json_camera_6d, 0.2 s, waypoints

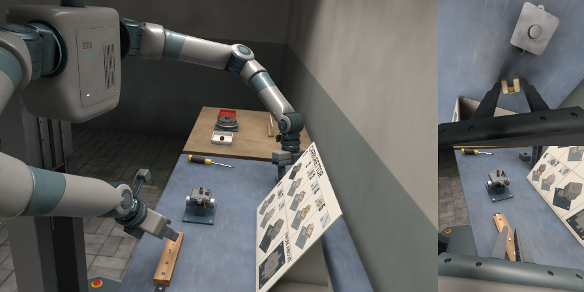R -128 230 963, 36 46 81, 82 26 -51, 17. L 255 176 1330, 2 98 19, 89 -11 44, 56. Base. Camera 660, 6 -93 -37
{"right": {"position": [-0.128, 0.230, 0.963], "rotation": [0.446, -0.848, 0.288, 0.820, 0.258, -0.511], "gripper": 0.017}, "left": {"position": [0.255, 0.176, 1.330], "rotation": [-0.450, -0.161, 0.878, 0.893, -0.108, 0.438], "gripper": 0.056}, "base": [0.000, 0.000, 0.000]}

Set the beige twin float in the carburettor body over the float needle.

{"right": {"position": [-0.128, 0.230, 0.963], "rotation": [0.446, -0.848, 0.287, 0.820, 0.258, -0.511], "gripper": 0.017}, "left": {"position": [0.255, 0.180, 1.331], "rotation": [-0.451, -0.160, 0.878, 0.892, -0.110, 0.438], "gripper": 0.056}, "base": [0.000, 0.000, 0.000]}
